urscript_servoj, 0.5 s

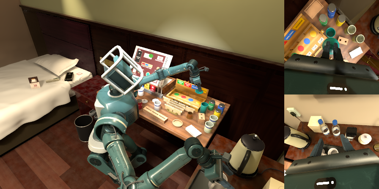R joints 75 59 -38 92 -126 86 27, 592 -433 559, 75 -14 -64, -18 -98 1, 56. L joints 87 45 -54 86 -111 104 32, 575 299 510, 42 0 -91, 0 -100 -1, 12. Torso joints 323. Base. Camera 303 -865 1239, -11 81 -57, 99 14 0
servoj([1.3107, 1.0334, -0.6556, 1.6050, -2.1919, 1.5039, 0.4725]) # right
rq_move(126) # right
servoj([1.5248, 0.7910, -0.9422, 1.4967, -1.9318, 1.8089, 0.5516]) # left
rq_move(226) # left
set_torso([0.323])
set_base([0.000, 0.000, 0.0000])

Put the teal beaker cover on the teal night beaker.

servoj([1.4618, 0.7763, -0.9707, 1.4269, -1.9777, 1.7056, 0.5023]) # left
rq_move(254) # left
